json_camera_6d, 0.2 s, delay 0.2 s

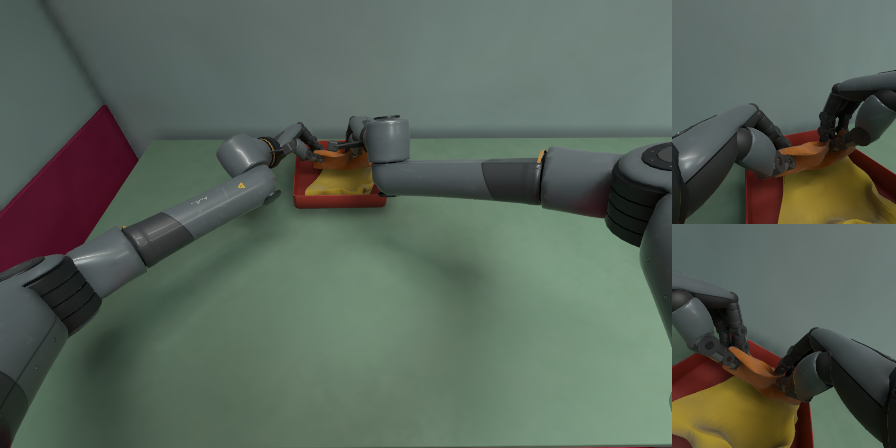R 37 -172 745, -18 37 91, -1 -93 37, 0, tips 15 41 122, 24 55 125, 6 57 125, -13 50 121. L -42 -171 757, 65 28 71, 1 93 -38, 0, tips 17 -34 124, 24 -51 125, 6 -51 126, -13 -48 121. Base. Head 0 49. Camera 536, 0 -66 -75
{"right": {"position": [0.037, -0.172, 0.745], "rotation": [-0.984, -0.061, -0.165, -0.005, -0.928, 0.373], "gripper": 0.000, "thumb": [0.015, 0.041, 0.122], "index": [0.024, 0.055, 0.125], "middle": [0.006, 0.057, 0.125], "ring": [-0.013, 0.050, 0.121]}, "left": {"position": [-0.042, -0.171, 0.757], "rotation": [0.761, -0.252, -0.597, 0.012, 0.926, -0.377], "gripper": 0.000, "thumb": [0.017, -0.034, 0.124], "index": [0.024, -0.051, 0.125], "middle": [0.006, -0.051, 0.126], "ring": [-0.013, -0.048, 0.121]}, "base": [0.000, 0.000, 0.000], "head": [-0.001, 0.849]}

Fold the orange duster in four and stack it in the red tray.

{"right": {"position": [0.038, -0.151, 0.741], "rotation": [-0.985, -0.061, -0.164, -0.005, -0.927, 0.374], "gripper": 0.000, "thumb": [0.019, 0.056, 0.116], "index": [0.023, 0.045, 0.120], "middle": [0.006, 0.051, 0.123], "ring": [-0.013, 0.050, 0.121]}, "left": {"position": [-0.042, -0.150, 0.753], "rotation": [0.762, -0.253, -0.596, 0.020, 0.929, -0.370], "gripper": 0.000, "thumb": [0.018, -0.053, 0.118], "index": [0.023, -0.039, 0.121], "middle": [0.006, -0.044, 0.122], "ring": [-0.013, -0.048, 0.121]}, "base": [0.000, 0.000, 0.000], "head": [-0.001, 0.850]}
